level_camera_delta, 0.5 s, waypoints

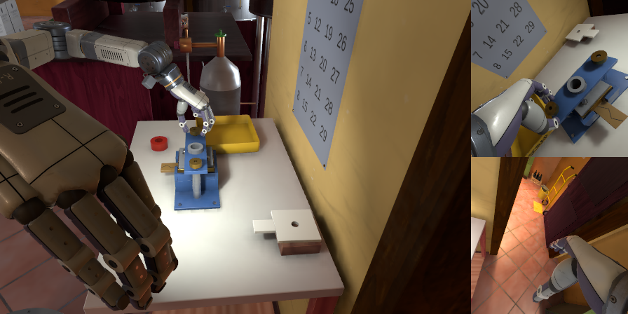R -102 199 178, 0 100 0, 92 0 -38, 96, tips 15 -12 123, 21 106 124, 4 106 125, -13 107 122, -28 104 102. L -105 473 840, -1 100 1, -99 -1 17, 37, tips 15 -21 124, 24 -73 126, 6 -73 125, -10 -40 66, -21 -40 59. Base. Camera 598, 2 56 83, 100 -3 0

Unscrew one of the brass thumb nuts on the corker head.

R500500500 L501500500499606500499t500501500i500500500m500500500r500500500l500501501 B500500500
